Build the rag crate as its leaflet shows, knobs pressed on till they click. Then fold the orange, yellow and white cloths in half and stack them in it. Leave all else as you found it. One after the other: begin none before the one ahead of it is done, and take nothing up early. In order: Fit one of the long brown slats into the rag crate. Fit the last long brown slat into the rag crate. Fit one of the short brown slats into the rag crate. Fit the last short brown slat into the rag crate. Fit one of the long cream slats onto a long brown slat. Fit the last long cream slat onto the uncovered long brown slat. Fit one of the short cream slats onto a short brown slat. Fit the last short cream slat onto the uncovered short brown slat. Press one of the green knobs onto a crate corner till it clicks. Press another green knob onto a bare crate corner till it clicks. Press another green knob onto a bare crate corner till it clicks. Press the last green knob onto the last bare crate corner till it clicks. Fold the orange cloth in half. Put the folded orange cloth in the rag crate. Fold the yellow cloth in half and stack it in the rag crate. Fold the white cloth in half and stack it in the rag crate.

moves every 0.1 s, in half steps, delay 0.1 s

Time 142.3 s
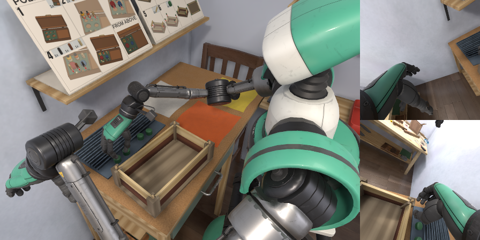C540 R444658397499600497421498439024t515527624i521566625m504565625r487567622l473568609e534635451 L428619328500600500595500468096t515512623i521394624m504394625r487393622l472396602e495630282

R459518564506518499500
R465532553504518499500
R473540542502516500500
R481546531502514500500
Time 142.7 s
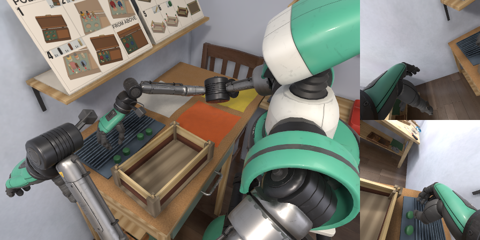C540 R437663408500600500414500449024t515527624i521566625m504565625r487567622l473568609e534634451 L428619328500600500595500468096t515512623i521394624m504394625r487393622l472396602e495630282

R486544526502512502500
R491538521500510502500
R493528517500508500500
R494520511
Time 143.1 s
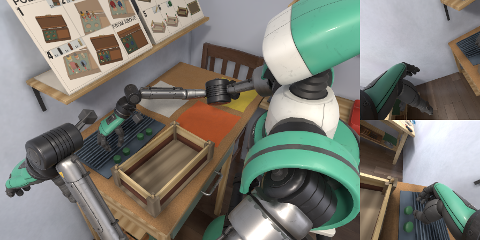C540 R435671413500600500410500456024t515527624i521566625m504565625r487567622l473568609e535636450 L428619328500600500595500468096t515512623i521394624m504394625r487393622l472396602e495630282

R495514505502504500500
hold
hold
hold
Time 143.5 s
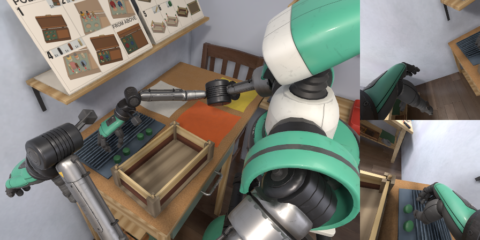C540 R434673414500600501410500457024t515527624i521566625m504565625r487567622l473568609e535636450 L428619328500600500595500468096t515512623i521394624m504394625r487393622l472396602e495630282

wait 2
Rt500496501i500505502m500503501r500499500
Rt500484502i501516503m500513502r501488493l501495499
Rt500471501i502531501m501527502r502477476l505478488
Rt501467498i502532498m502533500r503475457l507470468
